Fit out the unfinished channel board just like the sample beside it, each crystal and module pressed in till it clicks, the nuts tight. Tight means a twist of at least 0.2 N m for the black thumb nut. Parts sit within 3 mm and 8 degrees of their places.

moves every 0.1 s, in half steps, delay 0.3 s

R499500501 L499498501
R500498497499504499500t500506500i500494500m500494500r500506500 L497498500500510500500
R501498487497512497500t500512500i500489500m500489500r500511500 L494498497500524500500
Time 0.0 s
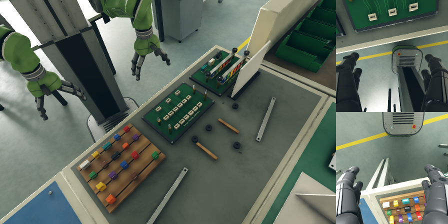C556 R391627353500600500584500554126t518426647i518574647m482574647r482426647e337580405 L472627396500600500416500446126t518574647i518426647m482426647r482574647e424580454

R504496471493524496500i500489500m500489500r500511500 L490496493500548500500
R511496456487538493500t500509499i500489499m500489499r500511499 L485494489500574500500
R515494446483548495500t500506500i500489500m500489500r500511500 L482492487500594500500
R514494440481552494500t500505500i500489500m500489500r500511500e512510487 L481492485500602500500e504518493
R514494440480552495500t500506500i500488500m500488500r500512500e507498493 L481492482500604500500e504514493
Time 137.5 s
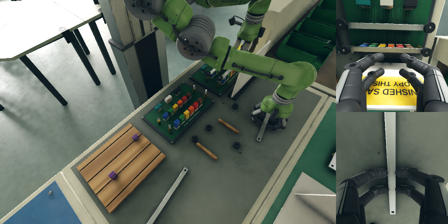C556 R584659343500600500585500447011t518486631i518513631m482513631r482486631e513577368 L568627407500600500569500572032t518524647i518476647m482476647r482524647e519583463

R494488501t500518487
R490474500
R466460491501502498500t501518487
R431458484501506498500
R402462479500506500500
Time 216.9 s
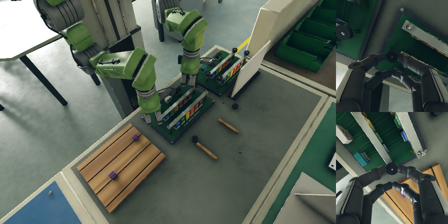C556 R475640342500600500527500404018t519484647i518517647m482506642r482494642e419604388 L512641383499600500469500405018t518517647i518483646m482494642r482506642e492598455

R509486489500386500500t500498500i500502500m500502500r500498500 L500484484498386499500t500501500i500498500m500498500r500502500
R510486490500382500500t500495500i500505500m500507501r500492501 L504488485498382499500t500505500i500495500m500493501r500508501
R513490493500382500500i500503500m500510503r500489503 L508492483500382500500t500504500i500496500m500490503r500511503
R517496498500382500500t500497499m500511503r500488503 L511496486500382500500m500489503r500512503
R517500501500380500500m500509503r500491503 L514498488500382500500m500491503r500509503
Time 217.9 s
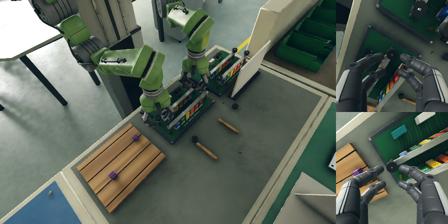C556 R481637339500600500591500541030t519477646i518523647m482521646r482479646e423597385 L516637377500600500599500483030t518523647i518477646m482479646r482521646e494589449

R504498518500382500500 L513498513498382499500m500499500
R501498518501382498500 L512500517498382499500
R498498519501382498500 L508500519500384500500
R495498519500382500500 L505498519500384500500
R489498517498382499500 L499498520500382500500
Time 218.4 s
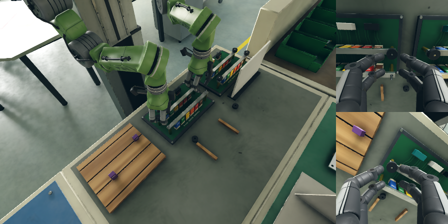C556 R483637343500600500508500600030t519477646i518523647m482523646r482477646e422593385 L520637379500600500562500578030t518523647i518477646m482478646r482523646e494585450

R488500516500382500500e485492509 L497500520500382500500e492488519
R486500512500384500500 L492500519500382500500
R483500509500384500500e491496505 L489500517500384500500e492496519
R481500505500382500500e492502507 L486500514500382500500e494498518
R482504501500382500500 L483504512500382500500e495504516
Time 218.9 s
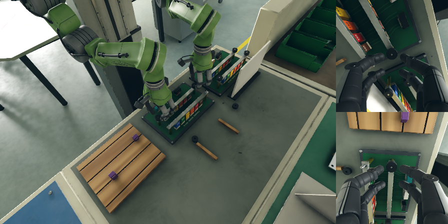C556 R481637347500600500416500555030t519477646i518523647m482523646r482477646e418589387 L521637384500600500462500592030t518523647i518477646m482477646r482523646e493580454

R482508496500382500500e492494507 L481506508500382500500e496500512
R484510495500388500500 L482510506500390500500e497504510
R490506497500428500500 L489506504500430500500e498504506
L494502501500472500500
R497500500500496500500
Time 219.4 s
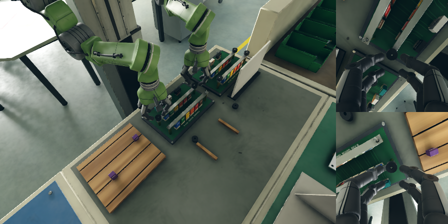C556 R477638347500600500407500463030t519477646i518523647m482523646r482477646e415588390 L518638386500600500402500522030t518523647i518477646m482477646r482523646e491580458

hold
R500498500
R500500500500494500500t500502500i500496499m500498500r500502500 L497500500500494500500t500496499i500502500m500502500r500498500
R495506496500454500500t500504500i500494499m500495500r500505500 L491506498500454500500t500494499i500505500m500504500r500495500
R492512491500418500500t500504500i500494500 L487512497500418500500
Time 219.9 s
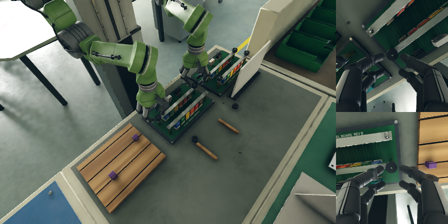C556 R476639346500600500423500436030t519477646i518523647m482523646r482477646e414587391 L516639387500600500400500490030t518523647i518477646m482477646r482523646e491580459

R493510492498434499500t500504500i500495500m500495500r500505500 L490510500500434500500t500495500i500505500m500504500r500495500
R496504499500472500500t500504500i500501500m500495500r500505500 Lt500501500i500505500m500504500r500495500
Rt500502500i500496499m500497499r500503499 Li500501500m500504500
R500500503500508500500t500507497i500488495m500490496r500510496 L502500501500508500500t500499500m500499500r500499500
R505500507500548500500t500511495i500479492m500484493r500516493 L508500503500546500500t500492498i500508497m500506498r500493497
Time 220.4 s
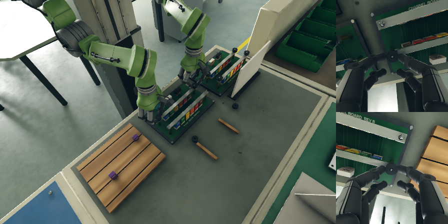C556 R475641345500600500456500410021t519481646i518518647m482518646r482482646e414585391 L514640386500600500413500451021t518518647i518482647m482481646r482518646e491579459

R509500512500592500500t500513494i500477490m500483492r500517492 L513500506500590500500t500486495i500516493m500514494r500486493
R513498513498614499500t500514494i500477490m500487494r500513494 L518500504500614500500t500483493i500522491m500519492r500481491
R515498510498618499500i500478491m500490496r500510496e500510497 L518500499500618500500e502524491
R516498505500618500500 L518498496500618500500i500522491r500491496
R516498502500618500500 L516498492500618500500t500485494
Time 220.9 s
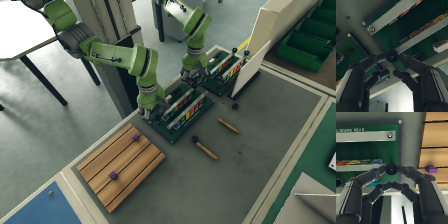C556 R476641346500600500423500437018t518483646i518516646m482506642r482494642e414587391 L516641386500600500400500491018t518517646i518483646m482491643r482507642e491580459

R517498498500618500500 L514500488500618500500
R517498495500618500500 L511498486500618500500
R515498491500618500500 L505498484500618500500
R511498489498620499500 L504498482500618500500
R507498485498618499500 L498498483500618500500
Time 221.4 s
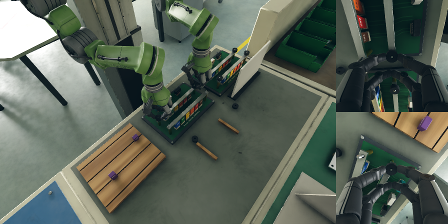C556 R481641347500600500407500537017t518482646i518516646m482506643r482494643e416591388 L521641384500600500444500583017t518516646i518483646m482493642r482505642e492585456

R504498485500618500500 L494498482498618499500
R500498484500618500500 L490498484498618499500
R495498483500618500500 L486498486500618500500
R492498484500618500500 L483498489500618500500
R488498486500620500500 L481498492500618500500
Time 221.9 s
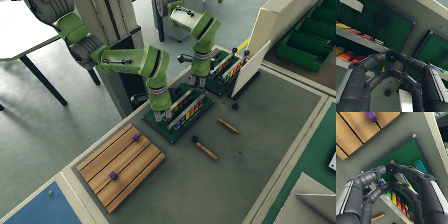C556 R484641344500600500488500599017t518482646i518516646m482506643r482494643e421595386 L521641379500600500546500589017t518516646i518483646m482493642r482505642e494588451

R484498488500618500500 L480498497500618500500
R483498492499618502500 L479498501500618500500
R481498495500618503500 L479498507500618500500
R480498499500618500500 L480498509500618500500
R479498504500618500500 L482498514500618500500
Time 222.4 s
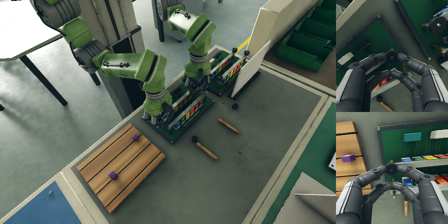C556 R482641339501600500581499559018t518483646i518516646m482506643r482494643e422599385 L517641377500600500600500503017t518516646i518483646m482493642r482505642e494592449

R479498507500618500500 L485498516500618500500
R481498511500618500500 L489498520500618500500
R483498515500618500500 L493498522500616500500
R486498517500618500500 L497498523500616500500
R491498518503610500500 L501498521500610500500
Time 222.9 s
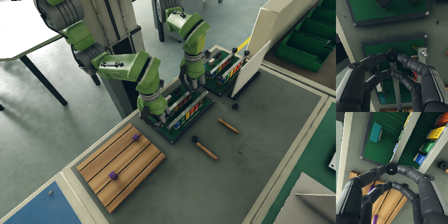C556 R477641339500600499590500457018t518483646i518517647m482506643r482494643e421602386 L512641379500600500551500414017t518516646i518483646m482493642r482505642e493595451

R494498513503570500500 L502498514500572500500
R497498508500528500500
R499498504t500514495i499477490e499498502 Le501516496
R500498503500498500500e499494502
Re499494502
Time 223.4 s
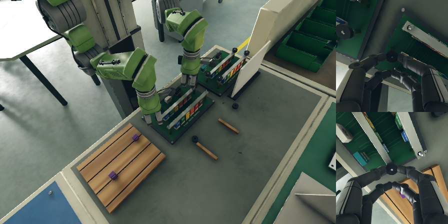C556 R475641342500600500529500404018t518483646i518517647m482506643r482494643e419604388 L512641383499600500471500404017t518517646i518483646m482493642r482505642e492598455

hold
hold
R500496503t500511496i499482493m500493497r500507497 L500496503t500488495i500517493m500507497r500493497
R500492503500492500500t500504499i500494498m500497499r500503499 L499492502498492499500t500496499i500506498m500502499r500498499
R502488497500452500500t500499500i500501500m500501500r500499500 L499488494498454499500t500501500i500499500m500499500r500501500
R506484492500410500500t500499500i500501500m500501500r500499500 L499484489500410500500t500501500i500499500m500499500r500501500
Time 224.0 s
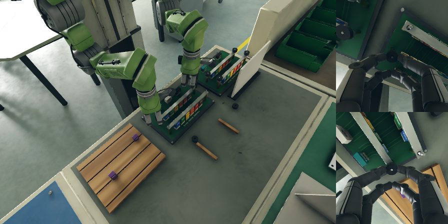C556 R475641342500600500527500404017t518483646i518516647m482506643r482494643e419604388 L512641383499600500470500405017t518517646i518483646m482493642r482505642e492600454

R509482489500388500500t500498500i500501500m500502500r500498500 L500482484500386500500t500502500i500499500m500498500r500502500
R510486490500382500500t500497500i500502500m500502500r500498500 L502486484501382498500t500502500i500498500m500498500r500502500
R513492493500382500500t500495500i500505500m500509501r500491501 L508492483500382500500t500504500i500495500m500491502r500510502e505486484
R515496497500382500500t500497499m500512502r500488502e504490495 L511498486500382500500m500489503r500513504e504490485
R517498501500382500500t500498500m500512503r500488503 L516500490500382500500m500489503r500512504
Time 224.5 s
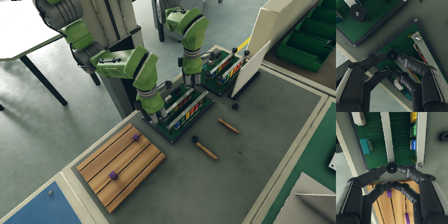C556 R476638340500600500564500423021t518482647i518518647m482507643r482493643e421601386 L512638381499600500512500401020t518518647i518482647m482492643r482506642e493596452

R518498504500382500500 L518498494500382500500t500501500m500493502r500508503
R515498507500384500500m500505502r500495502 L516498500500382500500m500496501r500505501
R513498513500384500500 L518498504498382499500
R509498515500384500500 L518498506498382499500m500498501
R508498516500382500500 L515500510500382500500
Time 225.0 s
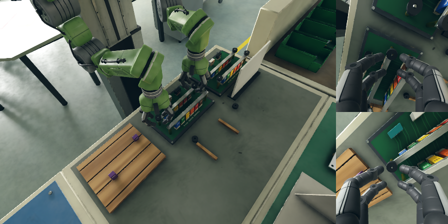C556 R480637339500600500595500530030t518477646i518523647m482520646r482480646e423598384 L516637377500600500596500473029t518522647i518477647m482480646r482520646e494592448

R505500517501382498500 L513500513500382500500
R502500517501382498500e495494503 L510498516500382500500e497490510
R498498519500384500500 L508498519500382500500
R495498519498384499500 L505498519500382500500
R491498518500384500500 L501500521500382500500
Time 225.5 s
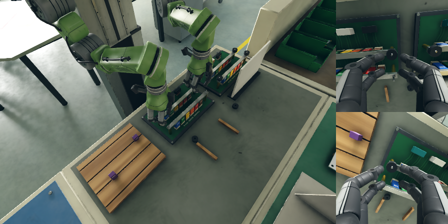C556 R483637342500600500520500598030t518477647i518523647m482522647r482478647e422594385 L520637378500600500570500572030t518523647i518477647m482477647r482523646e494588449

R488498516500382500500 L497500520501384498500
R486498512500382500500 L492498519500384500500
R483500509500382500500 L488498518498382499500
R482502506500384500500 L485502516500382500500
R482504501500384500500e489492507 L483504512500382500500e495488516
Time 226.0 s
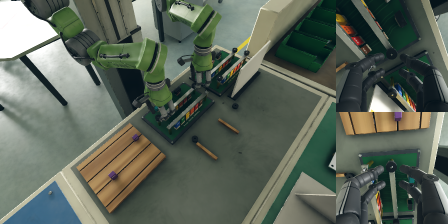C556 R482637346500600500424500566030t518477647i518523647m482522647r482477647e419591387 L521637383500600500471499596030t518523647i518477647m482477647r482523646e493583454

R482508496500382500500e493502505 L482506506500382500500e496490512
R484508495500390500500e496506505 L482508504500390500500e497490510
R490506497500430500500 L488508503500430500500
L494502501500472500500
R499500502500496500500
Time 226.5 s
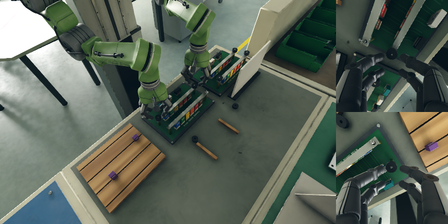C556 R477638347499600500406500466030t518477647i518523647m482522647r482477647e415588390 L518638386500600500402500521030t518523647i518477647m482477647r482523646e491579458

hold
hold
R494506495500454500500t500503500i500496500m500497500r500503500 L493508499500454500500t500497500i500503500m500503500r500498500
R490512490500414500500t500505500i500494500m500495500r500505500 L485514496500414500500t500495500i500505500m500505500r500496500e502504501
R493510492500432500500t500505500i500494500m500495500r500505500 L487510497498432499500t500495500i500505500m500506500e502508501
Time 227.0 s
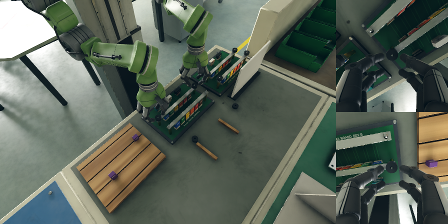C556 R476639347500600500421500439030t518477647i518523647m482522647r482477647e414589390 L516639386500600500401500489030t518523647i518477647m482477647r482523646e491578459

R497504498500472500500t500505500i500494500m500494500r500505500 L496502499498472499500t500495500i500505500m500506500r500496500e500506500
Rt500501500i500498499m500498500r500502500 Lt500499500i500505500m500505500r500496500
R500500503500508500500t500510496i500484493m500486494r500514494 L502500501500508500500i500501500r500496501
R504500508500548500500t500520490i500471485m500474486r500527486 L508500503500548500500t500494498i500507498m500506498r500495499
R509500512498590499500t500527486i500462478m500466479r500534479 L513500506500590500500t500483493i500521491m500520491r500481492
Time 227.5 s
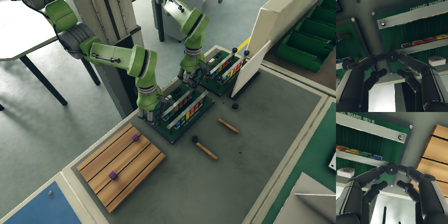C556 R475641345499600500454500411021t518481647i518518648m482517647r482483647e414587391 L514641386500600500414500448021t518518647i518481647m482483647r482518646e491579459

R511498511498612499500m500476485r500524485 L518500504500612500500t500474488i500534482m500531482r500470483
R514498508500616500500t500526487m500476486r500524486 L520498501500618500500t500472486i500537478m500530481r500470482
R516498505500616500500 L518498496500618500500t500474487i500536480m500523486r500477486
R516498502500616500500i500463479 L516498492500618500500t500475488i500534482m500520488r500479488
R514498498498616499500 L514498488500618500500t500477489i500532483m500519489r500481489
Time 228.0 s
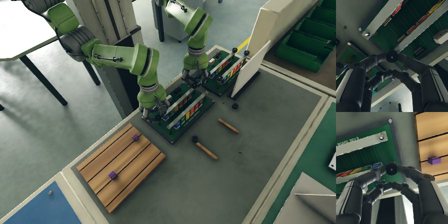C556 R477641347500600500410500456016t518483646i518516646m482505641r482495641e414590390 L517641386500600500401500510017t518516646i518483647m482496642r482507642e491581459

R514498496498616499500 L511498486498618499500t500478490i500531485m500517491r500482491
R512498491500618500500 L508498483498618499500t500479490i500530485m500516491r500483491
R511496489500618500500 L504498482500618500500t500479491i500529486m500516492r500484492
R508498486500616500500 L498498483500618500500t500480491i500528486m500515492r500485492
R504498485500616500500e509506495 L494498482500618500500t500481492i500528487m500514493e506520482
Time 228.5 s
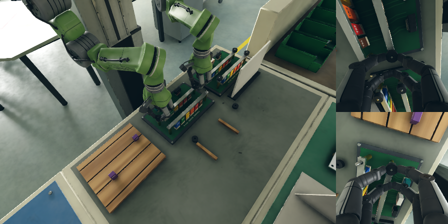C556 R481641347500600500417500556016t518483646i518516646m482505642r482495642e418594388 L521641384500600500461500592017t519516646i518483647m482496642r482507643e492585455

R500496484500616500500e505496497 L490498484500618500500i500527487r500486493e505522484
R497498485500616500500 L487498487500618500500t500482492i500526488m500513493r500487493
R491498485500616500500 L483498489500618500500t500483493m500512494r500488494
R490496487499612502500 L481498492500614500500i500525489m500511494
R487498490499598502500 L482498496500598500500i500524489m500511495r500489495
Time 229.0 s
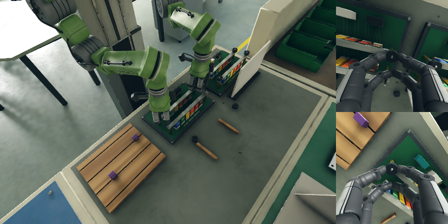C556 R483641343500600501508499600016t518483646i518516646m482505642r482495642e421597385 L521641379500600500562500579017t519516647i518483647m482496642r482507643e494589450

R489498494500582500500 L484498500500582500500t500483493i500524490
R488498496500572500500 L486498504500572500500t500484493i500523490m500510495r500490495
R488498499500570500500 L486498504500570500500
R487498500499570502500 L488498506500570500500t500485494i501522491m500509496r500491496
R487496500499570502500 L488498509500570500500
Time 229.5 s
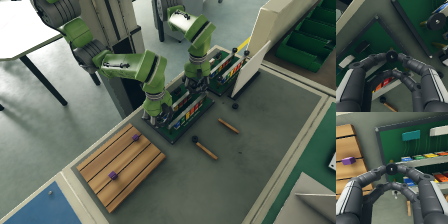C556 R482641339500600500582499557016t518484646i518516646m482505642r482495642e423599385 L517641377500600500600500501017t519516647i518483647m482496643r482507643e494592449

R488498503500570500500 L488498509500570500500i501521491
R488498503500570500500 L490498510500570500500i501521491m500508496r500492496
R486498504500570500500 L490498513500570500500
R488498506500566500500 L493498512500566500500t499486495i501520492r500493497
R492498504500542500500i499462478 L495498509500542500500i501520492m500507497
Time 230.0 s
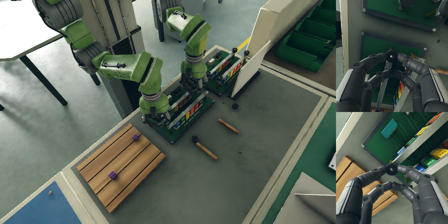C556 R479641338500600500600500497017t517484646i518516646m482505642r482495642e422601385 L514641377500600500581500442018t519517647i518483647m482496643r482507643e493594450

Li501520492
Rt502525487i499462477 Lt499486494i501519492m500506497r500494497
Ri499462477 Lt499487495i501517493m500505498r500495498
R498498503500508500500i498462477 L501498506500504500500t499488495i502516494m500504498r500496498
R493498505500540500500i498462477 L498498509500524500500i502516494
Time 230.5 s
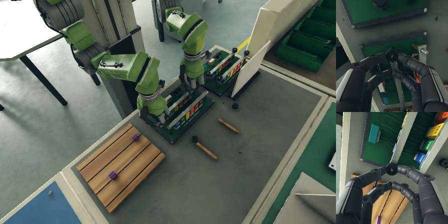C556 R477641339500600500592499461017t517484646i518517647m482505642r482495642e421602386 L512641379500600499554499416019t519517647i518483647m482496643r482507643e493595452

R491498508500566500500i498462477 L499500512501540498500i502516494r500496498
R492498507500552500500i498462477 L501500511501532498500i502516494
R496498505i498462477 L504498508t499487495i502518492m500506497r500493497
R498498503500506503500i498462477 Lt499486494i502520491m500507496r500492496
Ri498462477 Li502520491m500508496
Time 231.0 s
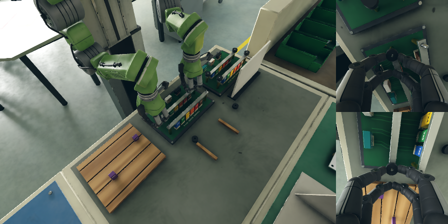C556 R476641339501600500577499436017t517484646i518517647m482505642r482495642e420603387 L511641379500600499538500407017t519516647i518483647m482495643r482508643e493596452

R498498503500502500500i498462477 Li502520491
Ri498462477 Lt500485494i502521491m500508496r500491496
Ri497462477 Li502522491m500509496r500490496
R498498503500506500500i497462477 Li502522490r500490495
R496498505500524500500i497462477 Li502522491
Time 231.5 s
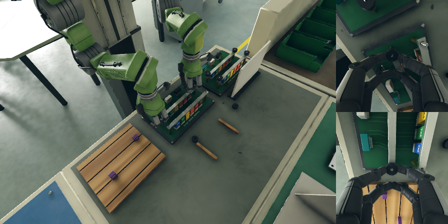C556 R476641340500600500574500433017t517484646i518517647m482505642r482495642e420603387 L511641379500600500536500407017t518516647i518483647m482496643r482507643e493596452

R495498506499540502500i497462477 Li502521491r500491496
R495498506499534502500i497462477 Li502521491m500508496
Ri497461477 Li502521491r500492496
Ri497462477 Lt499486494i502520491
Ri497463478 Lt499487495i502520492
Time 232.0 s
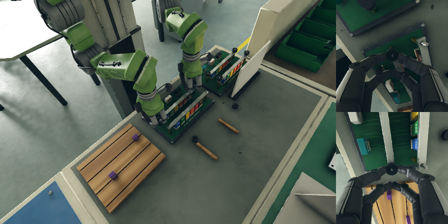C556 R475641340500600499561500421017t517484646i518517647m482505642r482495642e420603387 L511641379500600500536500407017t519516647i518483647m482496643r482507643e493596452

R507496508i497463478 Lt499490496i502515494m500505497r500494497
Ri497463478 L506496505t500497499i501505498m500502499r500498499
Ri497463478 L506494505t501500500i500499500m500499500r500501500
Ri497463478 L506494505t500501500i500499500m500499500r500501500
Ri497463478 L505496504500494500500t500501500i500499500m500498500r500502500
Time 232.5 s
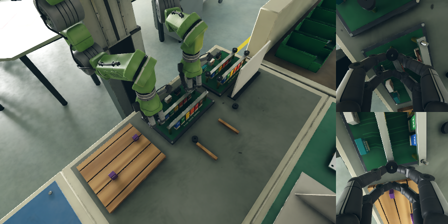C556 R474641340500600499557500418016t518484646i518516646m482505642r482495642e419603387 L511641379500600500535500407017t518516647i518483647m482496643r482507643e493596452

Ri497463478 L506498499500468500500t500502499i500499499m500498500r500502500
Ri497463478 L507498495500438500500t500505499i500495499m500492501r500507501e503496490
Ri497463478 L508498493500422500500t500506499i500494499m500487502r500510502e504496488
Ri496463478 L509498495500424500500i500496500m500487503r500510503e503494490
Ri496463478 L507500498500452500500t500501500i500499500m500490502r500508502
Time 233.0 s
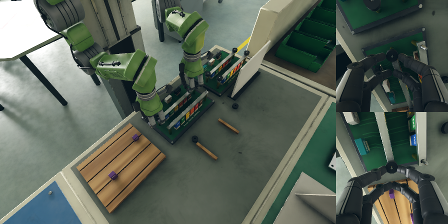C556 R474641340499600499557500418016t518484646i518516646m482505642r482495642e419603387 L512640379500600500549500413024t519520647i518480647m482493643r482510643e493595452

Ri496463478 L504500501500482500500t500499500i500501500m500494502
R507496508501498498500i496463478
Ri496463478 Li500501500r500502500
Ri496463478 L500498503
Ri496463478
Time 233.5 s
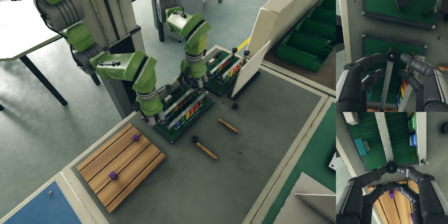C556 R474641340499600499557500418016t518484646i518516646m482505642r482495642e419603387 L514640377500600501581500442032t519524646i518476646m482479646r482521646e494594450

Ri496463478 L500500503t500496500i500505500m500505500r500496500
Ri496463478 L502504504i500509500
Ri496463478 L502504504t500496500i500504500m500505500
Ri496463478 Lt500496500i500505500m500505500r500496500
Ri496463478 Lt500496500i500499500m500504500r500496500
Ri496463478 Lt500501500r500496500
Ri496463478 L499500504498512499500t500496498i500508497m500507497r500494498
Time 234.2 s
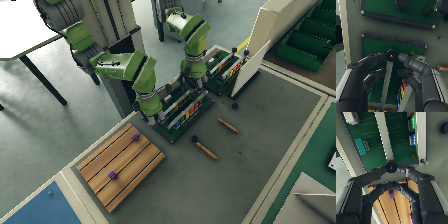C556 R474641340499600499557500418016t518484646i518516646m482505642r482495642e419603387 L514641377500600501581500441022t519520646i518482647m482482647r482519646e494594450

Ri496463478 L495500509497536500500t500485494i500523490m500520490r500481491
Ri496463478 L494500511499556502500t500476489i500535482m500531482r500470483
Ri496463478 L496500512500562500500t500474487i500536479m500529482r500471482
Ri496463478 L497498510500550500500t499473486i500536479m500524485r500475485
Ri496463478 L498498509500526500500t499474487
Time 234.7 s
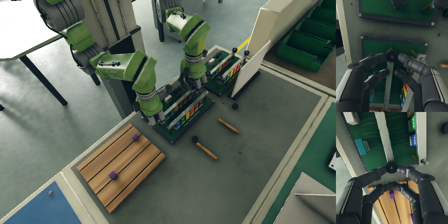C556 R474641340499600499557500418016t518484646i518516646m482505642r482495642e419603387 L513641377501600500577500436020t519518646i518482646m482488645r482514645e493595451

Ri496463478
Ri496463478 Li500536480
Ri496463478
Ri496463478 Lt500487495i500520492m500513494r500487494
Ri496463478 L508494506t500499500i500501500m500501500r500499500
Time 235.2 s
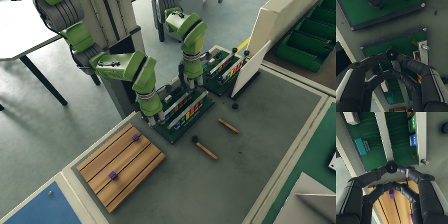C556 R474641340500600500557500418015t518484646i518516646m482505642r482495642e419603387 L511641379500600500547500412015t519515645i518484646m482496641r482506642e493596452

Ri496463478 Lt500501500i500499500m500499500r500501500
Ri496463478 Lt500501499i500499499m500499499r500501499
Ri496463478 L506496502501476498500t500501499i500499499m500499499r500501499
Ri496463478 L511498496500434500500t500502499i500499499m500498499r500502499
Ri496463478 L509498495500424500500t500504500i500496500m500490502r500509502
Ri496463478 L506500499500456500500t500505500i500495500m500487503r500511503
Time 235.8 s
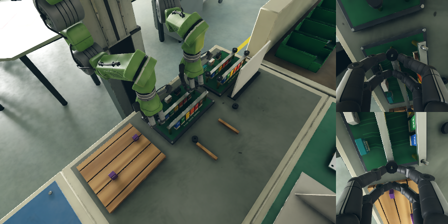C556 R474641340499600499557500418016t518484646i518516646m482505642r482495642e419603387 L512640379500600500547500412021t518518646i518481647m482494642r482508643e493596452

Ri495463478 Lt500503501i500497501m500487504r500511504
Ri495463478 Lm500491503r500507503
Ri495463478 L500498503r500504502
Ri495463478 L500500503t500496500i500505500m500502501r500497501
Ri495463478 L500502503t500494500
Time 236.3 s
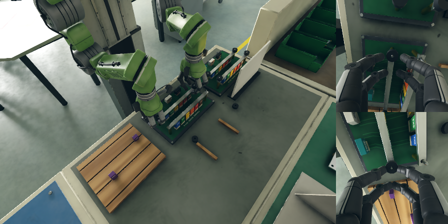C556 R474641340499600499557500418016t518484646i518516646m482505642r482495642e419603387 L513640378500600500578500437030t518523646i518477646m482485644r482517644e493594450

Ri495463478 L502504504t500496500i500506500r500495500
Ri495463478 Lt500496500i500505500m500504500r500495500
Ri495463478 Lt500501500i500505500m500504500
Ri495463478 Lt500491497i500514495m500512496r500487495
Ri495463478 L498500506500512500500t500481492i500527487m500525488r500475487
